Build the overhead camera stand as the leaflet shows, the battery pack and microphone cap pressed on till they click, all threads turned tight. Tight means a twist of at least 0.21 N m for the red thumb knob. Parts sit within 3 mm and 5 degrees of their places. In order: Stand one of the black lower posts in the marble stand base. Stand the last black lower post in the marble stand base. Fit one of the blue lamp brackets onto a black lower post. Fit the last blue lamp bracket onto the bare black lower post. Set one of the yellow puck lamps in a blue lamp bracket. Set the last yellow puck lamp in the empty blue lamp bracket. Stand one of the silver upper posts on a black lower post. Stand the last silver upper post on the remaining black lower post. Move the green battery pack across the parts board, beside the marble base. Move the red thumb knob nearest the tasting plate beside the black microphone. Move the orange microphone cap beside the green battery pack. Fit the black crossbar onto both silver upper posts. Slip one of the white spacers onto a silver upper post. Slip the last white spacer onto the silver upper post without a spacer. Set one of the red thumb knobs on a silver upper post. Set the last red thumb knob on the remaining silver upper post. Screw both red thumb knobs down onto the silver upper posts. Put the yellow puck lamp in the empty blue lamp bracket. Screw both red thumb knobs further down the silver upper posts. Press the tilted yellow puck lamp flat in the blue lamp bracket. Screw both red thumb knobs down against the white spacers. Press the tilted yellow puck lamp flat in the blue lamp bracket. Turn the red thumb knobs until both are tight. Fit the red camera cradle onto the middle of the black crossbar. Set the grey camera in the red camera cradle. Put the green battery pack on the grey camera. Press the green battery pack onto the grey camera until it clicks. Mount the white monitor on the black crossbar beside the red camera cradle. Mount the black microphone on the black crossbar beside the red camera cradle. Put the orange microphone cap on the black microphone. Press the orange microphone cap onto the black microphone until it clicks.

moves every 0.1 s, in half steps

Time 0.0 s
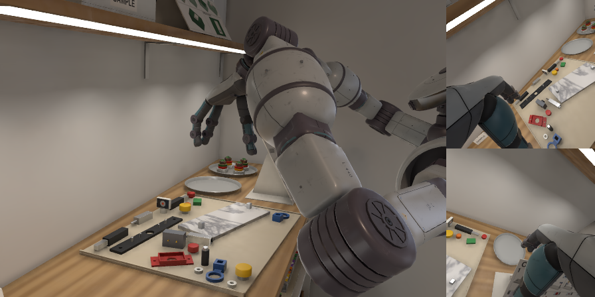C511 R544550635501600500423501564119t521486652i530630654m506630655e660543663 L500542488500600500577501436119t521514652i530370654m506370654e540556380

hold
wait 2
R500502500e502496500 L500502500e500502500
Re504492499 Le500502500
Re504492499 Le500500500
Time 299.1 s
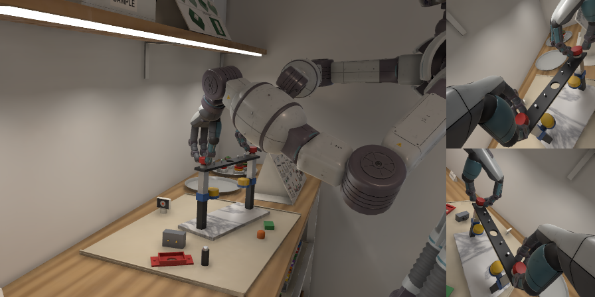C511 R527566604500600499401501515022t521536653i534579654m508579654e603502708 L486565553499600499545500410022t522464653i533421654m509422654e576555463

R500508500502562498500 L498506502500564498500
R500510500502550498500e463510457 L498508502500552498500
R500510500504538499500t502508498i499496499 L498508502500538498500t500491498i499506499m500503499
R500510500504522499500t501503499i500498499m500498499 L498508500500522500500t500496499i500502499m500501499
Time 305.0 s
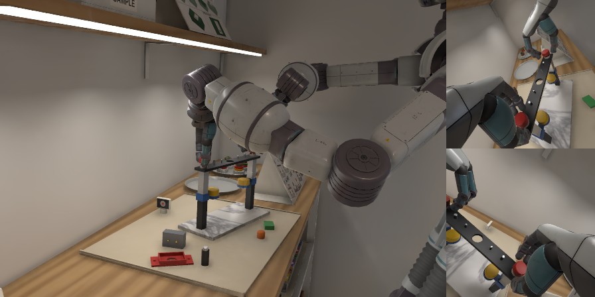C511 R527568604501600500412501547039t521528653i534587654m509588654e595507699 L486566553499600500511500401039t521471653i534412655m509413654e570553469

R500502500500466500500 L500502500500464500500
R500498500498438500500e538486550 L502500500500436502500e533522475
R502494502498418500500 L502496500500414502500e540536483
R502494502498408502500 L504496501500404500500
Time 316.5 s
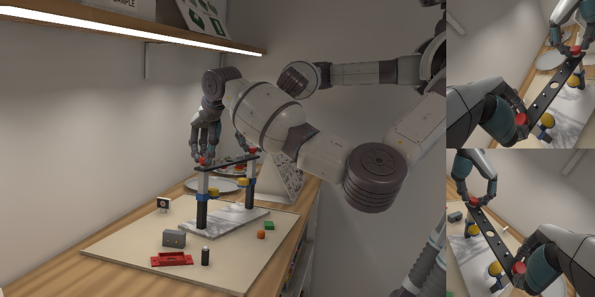C511 R527567604501600498402501522022t521537653i534580655m509579654e601505706 L486566553499600499544500410023t522464653i533421654m509421654e575553463

R500510500504548499500e465508457 L498506502500548498500
R500510500502534498500t502508498i499496499m500497499 L498508502500534498500t500492498i500504499m500502499
R500510500502518498500t501503500i500498500m500499500 L498506502500520498500t500497500i500502500m500501500
Rt500499500i500501500m500501500 Lt500501500i500499500m500499500
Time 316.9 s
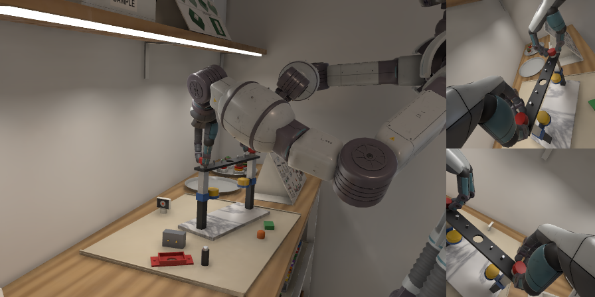C511 R527567604500600499412501547023t521536653i534580655m509579654e596507699 L486566553499600500520500402022t522464653i534421654m509422653e572552466

L500502502500502500500
Rt500499500i500502500m500501500 L500502500t500501500i500498500m500498500
Rm500501500 Lt500501500m500498500
R500500500t500498500i500503500m500503500 Lt500503500i500497500m500497500
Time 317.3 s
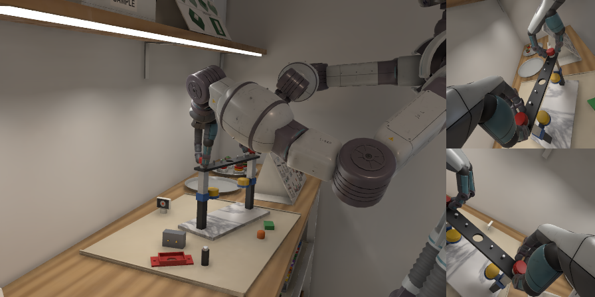C511 R527568604501600500412501547026t521534653i534582655m509581654e596507699 L486567553499600500519500402026t522466653i534419654m509420653e572552466

Rt500494500i500506500m500506500 Lt500506500i500494500m500494500
Rm500506500 Lm500494501
Rt501496500
hold
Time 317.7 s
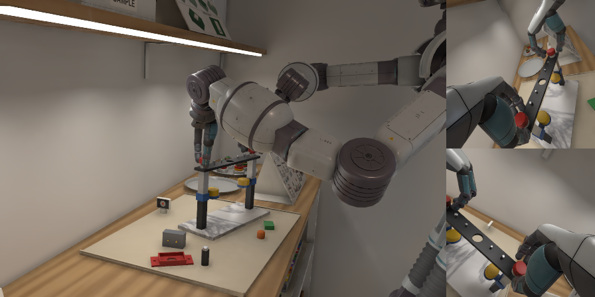C511 R527568604501600500412501547038t521529653i534587655m509587654e596507699 L486567553499600500519500402038t522471653i534413654m509413654e572552466

Li500499500m500499500
L500500500500498500500
R500502500500488500500 L500500500500486500500
R500502500500470500500 L500502500500468500500
R500500502500442500500e536486547 L502500500500442500500
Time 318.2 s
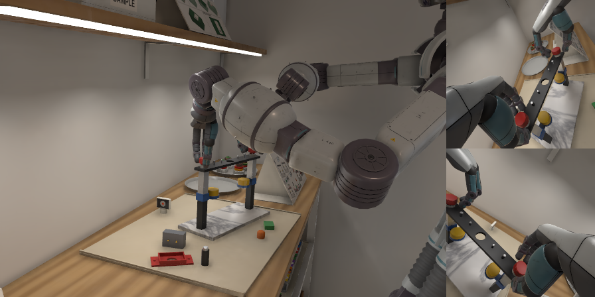C511 R527568604501600500407501538038t521529653i534588655m509588654e597507701 L485567553499600500530500405039t522471653i534412654m509412654e573553464

R502496502498418500500 L502498500500420500500e531520477
R502492502498408500500 L502496500500410502500
R502494502498408502500e551482554 L502496502500408502500
R498496502496414501500 L500494502500414502500
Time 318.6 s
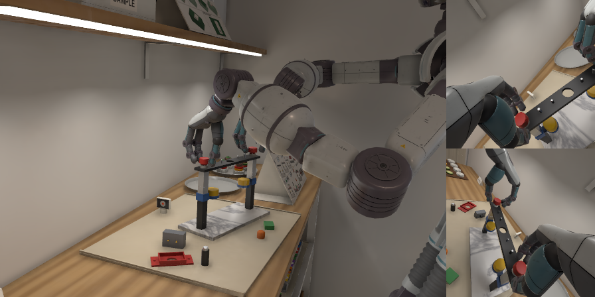C511 R528568604501600502403502477038t521529653i534588655m509588654e607502712 L486566553500600500579500439039t522471653i534412654m509412654e578556461

R498496502496422499500e528464527 L500498500500422502500
R498496502496428499500t500501500i500499500 L500500500498428500500
R496494501496434501500t500504500i500495500m500497500e505462507 L500498500498432500500t500496500i500503500m500504500
R498498500496436499500t500505500i500494500m500493500 L500500502498434502500t500493500i500506500m500507500
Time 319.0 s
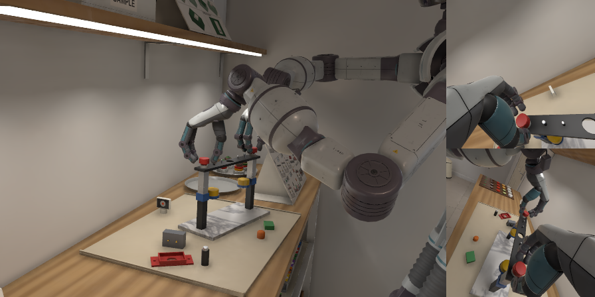C511 R527567604501600501428501430036t521530653i534586655m509587654e610496716 L486565553500600501599500489038t522471653i534413654m509413654e577561468

R498496500498438500500i500494500m500491500 L500500502498436502500t500496500i500509500m500505500
R498498500498442500500t500503500i500494500m500496500 L500498502498444500500t500497500i500504500m500505500
R498498500498452500500t500503500m500497500 L502498502498452500500t500501500i500504500m500504500
R500500500498474498500t500501500i500499500m500499500 Lt500497500i499500500m500501500
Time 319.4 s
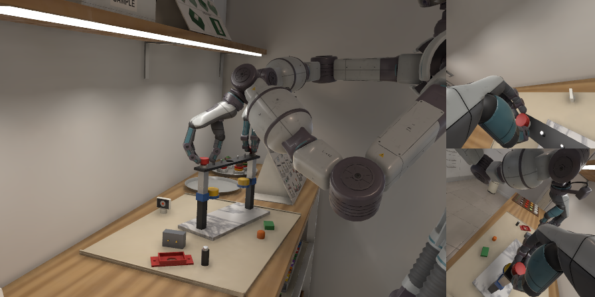C511 R527566604500600500463500407025t522534653i534579655m509580654e608499714 L486565553499600501596501530027t522467653i534420654m509420654e573565479

R500500500500502498500t500505499i499498499m500498499e500492500 L500500500496502499500t500493498i499502499m500501499
R500500498500528500500t501509497i499496498m500496498e507474507 L500502498498528500500t501489497i499503499m500503498
R502500498500544500500t501510497i499495498 L500502498500544500500
R502502498500554500500t501510498i499494499m500495499e512484510 L500502498500554500500t500491498i500506499m500505498
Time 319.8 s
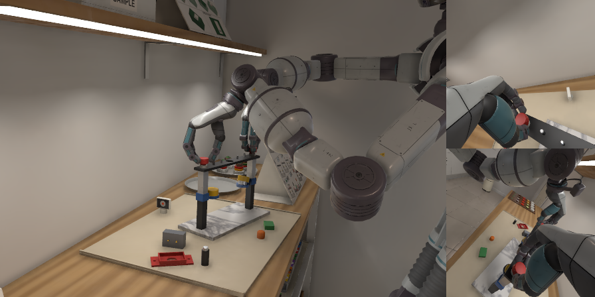C511 R527567604501600500450500414023t521535652i533579654m509579654e609496715 L486565553499600500599501516023t522464652i533420654m509420654e574564475

R502502500500560500500m500495499e511506508 L500502500500560500500
R500502500500562500500 L500502500500564498500
R500504500500566500500 L500504498502568498500
R498502500500568500500 L498502498502570498500
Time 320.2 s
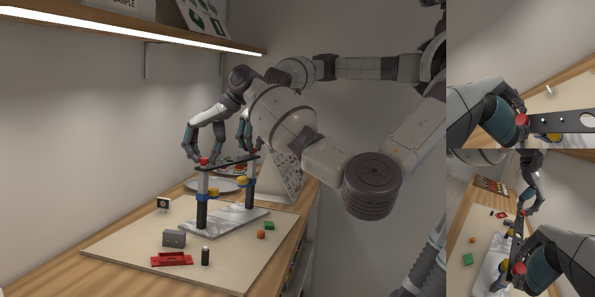C511 R527567604501600499417501444023t521535653i533578655m509578654e610497716 L486565554499600499596500471023t522464653i534421654m509421653e578559465

R500504498502574500500 L498504498502574498500
R500506500502578500500e467516468 L498504500502578498500
R498506500502578500500 L498506500502580498500
R498506500502576498500 L498506500502576498500
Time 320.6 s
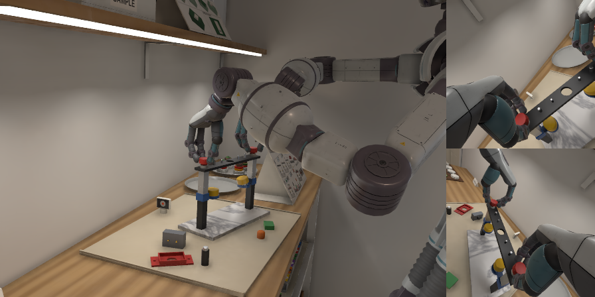C511 R527567604501600499400501496023t521535653i533578655m509578654e605500711 L486566553499600499566500425023t522464653i534422654m509421653e577554461

R500508500502568498500e454512449 L498506500502568498500
R500508500504560499500e458508450 L498506502502560498500
R500508500504548499500e465508457 L498508502502550498500
R500508500502536498500t502509498i500496499m500496499 L498508500500538500500t500492499i499504499m500503500
